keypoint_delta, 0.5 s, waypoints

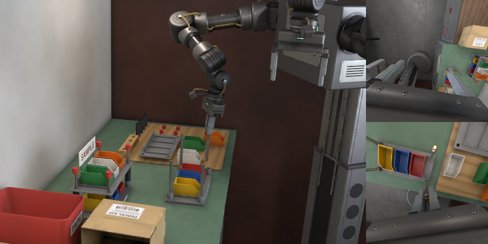R 127 647 1791, -11 99 -3, -29 0 96, 11. L 307 294 1238, 0 100 0, -95 0 32, 110. Base. Camera 840, 1 33 95, 100 -4 0

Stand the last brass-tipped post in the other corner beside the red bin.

R507512492498500512504500491 L500500501500500500499501497 B500500499
